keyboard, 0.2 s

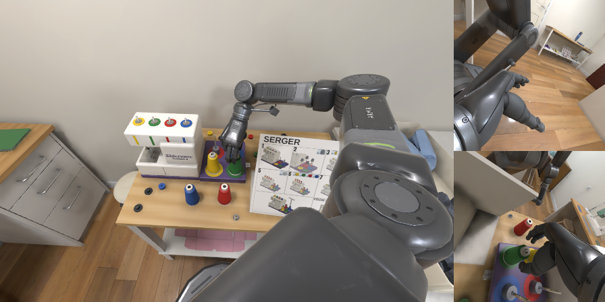R 39 521 430, 0 100 0, -44 0 -90, 54, tips 14 12 124, 24 81 125, 6 81 125, -10 41 63, -22 40 57. L -218 880 -345, 12 47 -88, -99 3 -12, 96, tips 15 12 123, 21 -106 124, 4 -106 125, -13 -107 122, -28 -104 102. Base. Head -37 49. Camera 1419, 1 76 65, 100 -1 0

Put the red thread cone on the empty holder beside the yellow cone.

R> a4 r28 s10 e6 ring 0 0 1 little -1 0 1
